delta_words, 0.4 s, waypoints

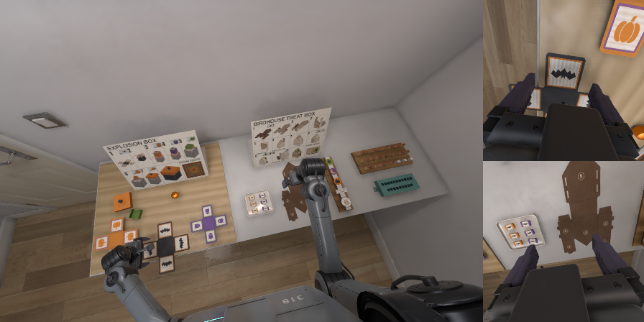R 247 787 198, 0 100 0, 98 0 20, 94. L -456 928 -100, -1 100 0, -17 -1 99, 94. Base. Camera 988, 0 93 36, 100 0 0

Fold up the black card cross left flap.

R right 0 L up 55 away 1 tipaway 0 B500500500
